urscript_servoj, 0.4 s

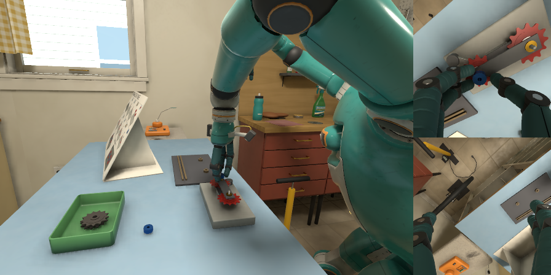R joints 135 64 -67 87 116 -115 -29, 478 -167 341, 0 0 -100, 0 100 0, 126, tips 0 -75 146, 12 74 147, -12 74 147. L joints 137 80 -115 122 -76 67 153, 433 228 76, 1 0 -100, -2 100 0, 21, tips 0 20 145, 12 -18 146, -12 -18 146. Torso joints 401. Base. Camera 253 725 318, 40 -88 -26, -91 -42 3
servoj([2.3545, 1.1114, -1.1731, 1.5106, 2.0159, -2.0018, -0.5102]) # right
rq_move(0) # right
set_thumb([0.000, -0.075, 0.146]) # right
set_index([0.012, 0.074, 0.147]) # right
set_middle([-0.012, 0.074, 0.147]) # right
servoj([2.3930, 1.3924, -2.0025, 2.1361, -1.3237, 1.1716, 2.6791]) # left
rq_move(213) # left
set_thumb([0.000, 0.020, 0.145]) # left
set_index([0.012, -0.018, 0.146]) # left
set_middle([-0.012, -0.018, 0.146]) # left
set_torso([0.401])
set_base([0.000, 0.000, 0.0000])

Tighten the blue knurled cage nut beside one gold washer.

servoj([2.3911, 1.3905, -2.0004, 2.1300, -1.3156, 1.1762, 2.6707]) # left
rq_move(231) # left
set_thumb([0.000, 0.015, 0.145]) # left
set_index([0.012, -0.013, 0.146]) # left
set_middle([-0.012, -0.013, 0.146]) # left
set_base([0.000, 0.000, 0.0001])
